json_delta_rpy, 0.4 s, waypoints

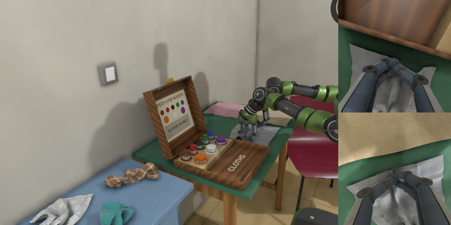R 455 -107 797, -2 0 -100, -98 22 2, 0, tips 0 -3 141, 12 8 145, -12 7 145. L 446 102 799, -2 0 -100, 98 20 -2, 0, tips 0 0 143, 12 -2 146, -12 -2 146. Base. Camera 68 1128 1357, 61 -72 -34, -78 -61 -10

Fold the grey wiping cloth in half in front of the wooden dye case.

{"right": {"position": {"x": -0.4, "y": 0.1, "z": 13.9}, "rotation": {"roll": -0.1, "pitch": -0.5, "yaw": 0.0}, "thumb": {"thumb_x": 0.0, "thumb_y": 12.0, "thumb_z": -6.0}, "index": {"index_x": 0.0, "index_y": -11.1, "index_z": -4.9}, "middle": {"middle_x": 0.0, "middle_y": -11.0, "middle_z": -4.9}}, "left": {"position": {"x": -0.3, "y": 0.3, "z": 12.1}, "rotation": {"roll": -0.1, "pitch": -0.7, "yaw": 0.0}, "thumb": {"thumb_x": 0.0, "thumb_y": -16.6, "thumb_z": -9.9}, "index": {"index_x": 0.0, "index_y": 16.7, "index_z": -8.9}, "middle": {"middle_x": 0.0, "middle_y": 16.7, "middle_z": -8.9}}, "base": {"forward": -0.1, "left": 0.0, "turn_left": 0.0}}
